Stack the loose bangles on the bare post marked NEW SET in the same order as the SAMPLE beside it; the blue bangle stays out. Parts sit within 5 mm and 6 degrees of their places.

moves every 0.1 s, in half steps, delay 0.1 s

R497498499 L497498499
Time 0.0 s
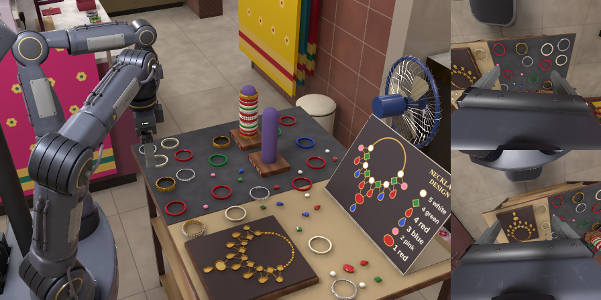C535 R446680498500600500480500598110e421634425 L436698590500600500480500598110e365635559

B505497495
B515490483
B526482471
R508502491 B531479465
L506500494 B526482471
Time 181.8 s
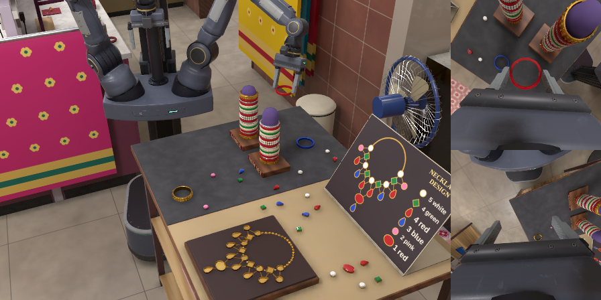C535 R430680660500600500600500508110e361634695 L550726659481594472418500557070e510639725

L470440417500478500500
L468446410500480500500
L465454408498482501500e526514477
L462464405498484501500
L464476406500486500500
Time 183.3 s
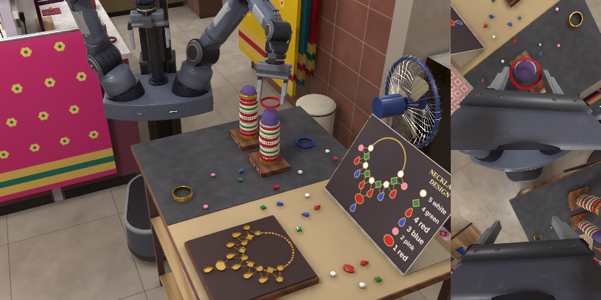C535 R430680660500600500600500508110e361634695 L533712611489594468406500533070e519647705

L497498503500500500500
hold
hold
L499516503
L499534503
L499542503498500501500
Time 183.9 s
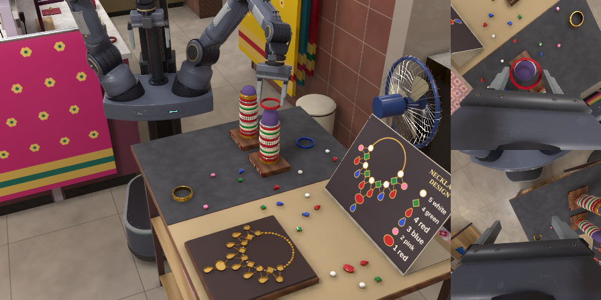C535 R430680660500600500600500508110e361634695 L533714611489594468405500533070e519647705

L498540501
L497542503e515512493
L497544503
L499538503500500500500
L498530501500500500517
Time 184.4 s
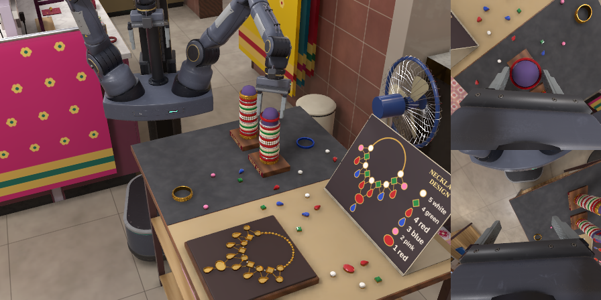C535 R430680660500600500600500508110e361634695 L533727611489594467406500533070e522650704

L498516501
hold
hold
hold
hold
L502474512
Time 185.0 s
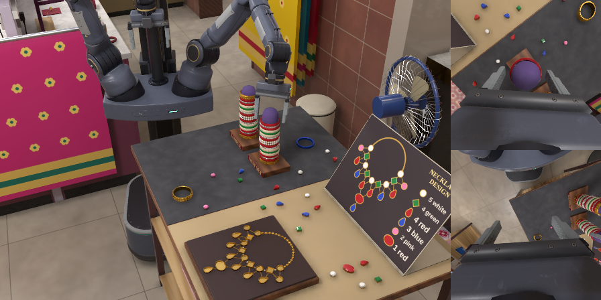C535 R430680660500600500600500508110e361634695 L533730611489594467405500533087e523651703

L503448516
L495430506500502500500
L482430483498506501500
L463456449498510501500
L444486421496514501500
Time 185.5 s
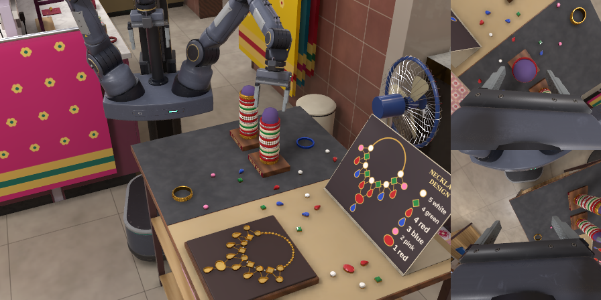C535 R430680660500600500600500508110e361634695 L532717611488594467406500535087e520648705

L429510413496518501500e509538428
L422518418494522502500
L417526428492524502500
L409530438493528504500
L404538446493532504500
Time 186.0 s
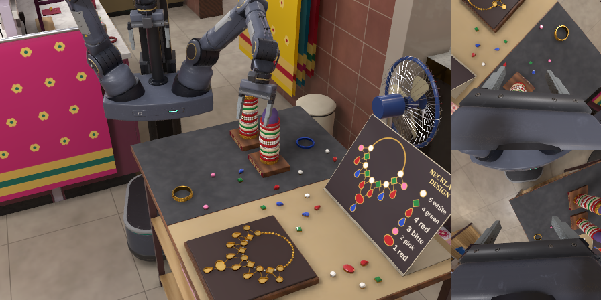C535 R430680660500600500600500508110e361634695 L514719589480592466414500551087e521657687

L403542457491532505500
L398548469492536507500e496542453
L397550478492538507500e496546455
L398554488492536507500e495544458
L397554499494534508500
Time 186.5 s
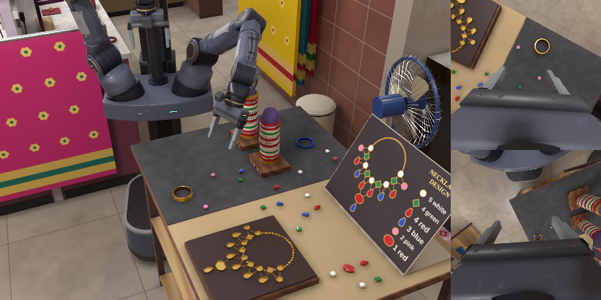C535 R430680660500600500600500508110e361634695 L487732578465589470435500576087e519668673

L398558509496532508500
L404558515495526506500
L403562524495524506500
L412560527497520505500e492534473
L419560529499516504500
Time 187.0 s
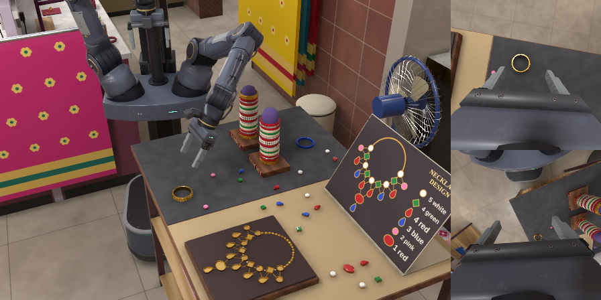C535 R430680660500600500600500508110e361634695 L461748580452585477458500591087e515676664

L429560528499512504500
L444552522499510503500
L466540513499506503500
L483520507
hold
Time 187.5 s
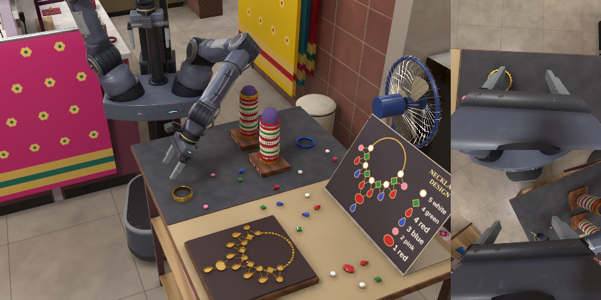C535 R430680660500600500600500508110e361634695 L444763586447583482468500595087e512684658

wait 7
L501500502
hold
hold
hold
L519492486499494498500
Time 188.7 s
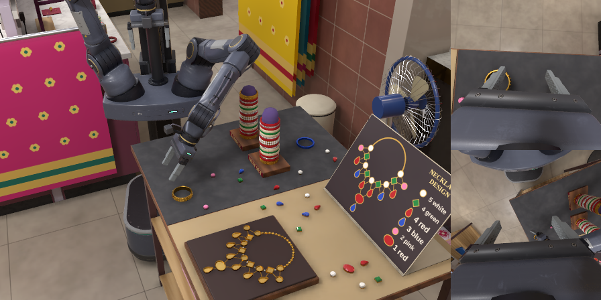C535 R430680660500600500600500508110e361634695 L444764586447583482468500595087e513684658

L537484472499484498500
L544480467500474500500
L547480469500466500500
L543484470498466501500
L540492467498468501500e499492504
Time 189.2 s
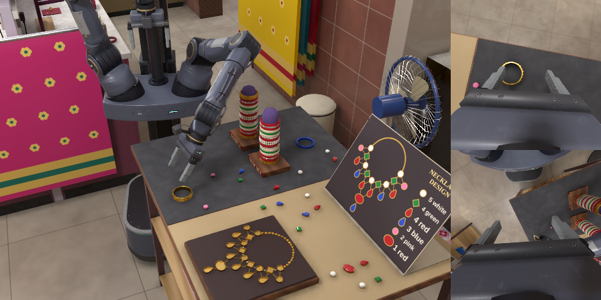C535 R430680660500600500600500508110e361634695 L453760579451583473452500588087e513681660

L525512471500474500500e494506494
L507528481500482500500e489514485
L497520490
L499508498499498498500
hold
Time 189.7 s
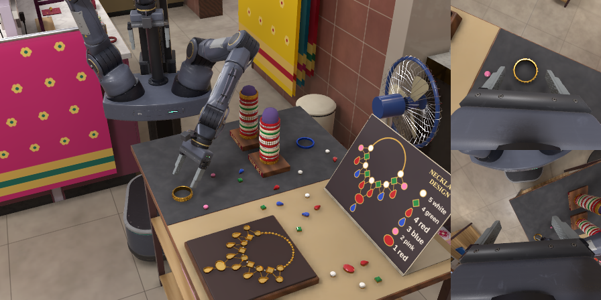C535 R430680660500600500600500508110e361634695 L458764573457583464435500576087e512681659

hold
hold
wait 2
L491522497500498500500
L483546493
L482554491
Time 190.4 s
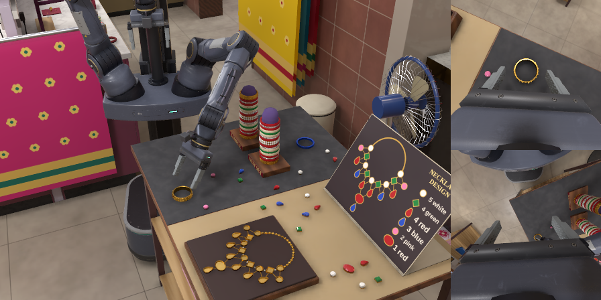C535 R430680660500600500600500508110e361634695 L458765572458583464435500576087e511682658

L487546493499500503479
L493530498
L498514501
hold
hold
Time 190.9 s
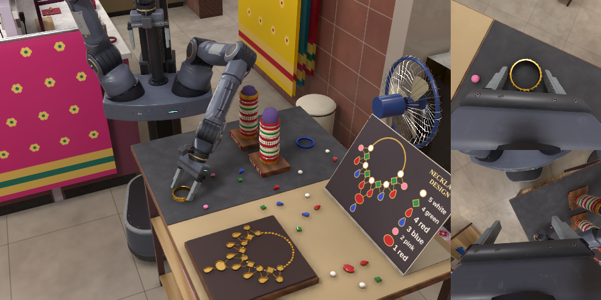C535 R430680660500600500600500508110e361634695 L455776571457583463434500576070e509689654

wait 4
L499498503
L499492503
L499470503
L501446504499498498500
L511422507e507456523
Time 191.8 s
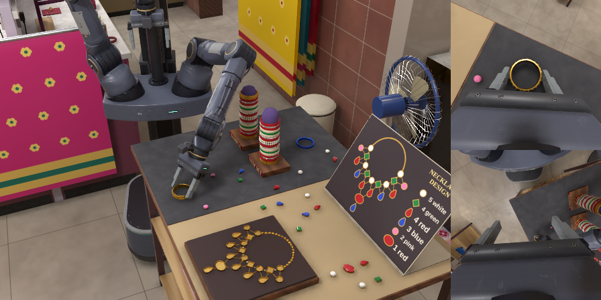C535 R430680660500600500600500508110e361634695 L455772571457583463434500575068e509687655

L523408514500496500500
L541408523500492500500
L553412529500492500500
L563418535500490500500
L571422539500488500500
